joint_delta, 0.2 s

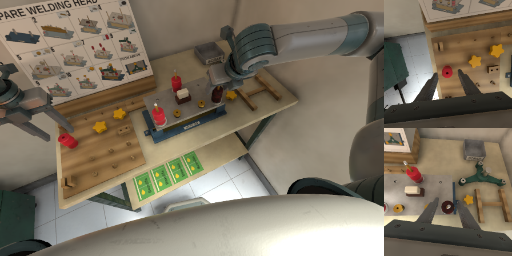R joints 91 49 -90 140 62 -88 86, 526 -188 127, 47 5 -88, 11 -99 0, 59. L joints 115 67 -123 124 93 -77 69, 475 375 83, 0 0 -100, 26 -97 0, 63. Torso joints 687. Base. Camera 122 -13 547, 52 -11 -85, -20 -98 0

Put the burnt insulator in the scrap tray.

R470500485500458508504500 B500500500
